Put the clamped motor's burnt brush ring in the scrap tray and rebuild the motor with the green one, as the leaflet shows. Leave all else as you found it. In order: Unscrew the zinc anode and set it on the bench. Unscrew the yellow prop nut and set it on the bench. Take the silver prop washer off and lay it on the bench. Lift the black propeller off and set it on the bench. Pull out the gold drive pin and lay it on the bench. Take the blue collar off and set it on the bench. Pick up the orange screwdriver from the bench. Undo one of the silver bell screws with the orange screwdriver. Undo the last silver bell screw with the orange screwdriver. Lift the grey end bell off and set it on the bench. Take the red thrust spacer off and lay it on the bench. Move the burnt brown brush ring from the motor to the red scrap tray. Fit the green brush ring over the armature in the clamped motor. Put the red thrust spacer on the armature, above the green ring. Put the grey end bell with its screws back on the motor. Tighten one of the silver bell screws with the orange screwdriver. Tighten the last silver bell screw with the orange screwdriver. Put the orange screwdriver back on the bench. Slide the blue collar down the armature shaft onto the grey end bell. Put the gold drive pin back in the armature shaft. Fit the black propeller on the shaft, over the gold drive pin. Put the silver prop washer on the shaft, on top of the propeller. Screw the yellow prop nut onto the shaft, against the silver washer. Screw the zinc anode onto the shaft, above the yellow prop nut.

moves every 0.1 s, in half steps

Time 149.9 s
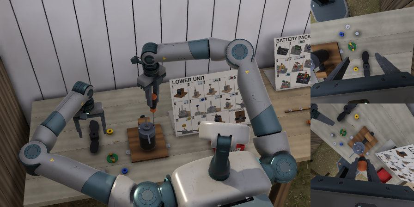C544 R488779541500600500576500565029e572704527 L418815530500600500402500482099e385756451

R502498499500644500500
R502498499500646500500
R503498501500638500500
R503496501500598500500e479472464
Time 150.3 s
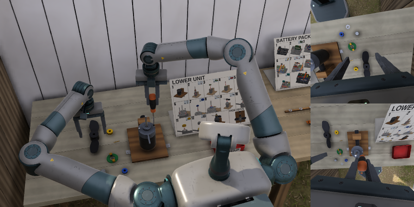C544 R487779542500600499599500489029e569697519 L418815530500600500402500482099e385756451

R503496498500552500500
R503496498
hold
hold
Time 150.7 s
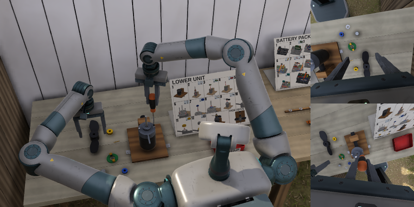C544 R487779542500600499597500476029e568695516 L418815530500600500402500482099e385756451

hold
hold
R503498498
hold
R506498498501502502500
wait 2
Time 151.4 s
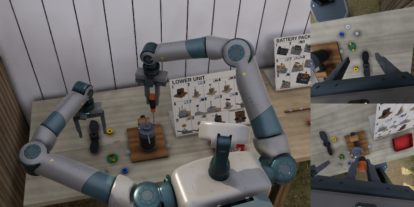C544 R488779542499600500597501475029e569694516 L418815530500600500402500482099e385756451

R503498498500500500500
hold
hold
R502506496500508500500
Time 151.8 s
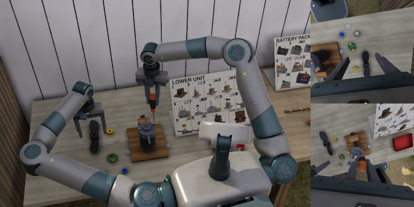C544 R488779542500600500597500475029e568694516 L418815530500600500402500482099e385756451

R503512498500514500500
R503512498500514500500
hold
hold
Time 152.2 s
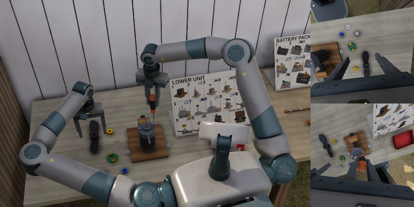C544 R488780542499600500595501469029e568694516 L418815529500600500402500482099e385756451

hold
R503504498500454500500
R505504497500406500500
R505504497500370500500
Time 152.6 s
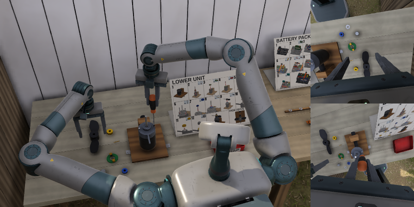C544 R488780542500600500599500488029e569696518 L417815529500600500402500482099e385756451

R506504498500358500500
R506504498500356500500
R506504498500354500500
R506504498500354500500e507554545
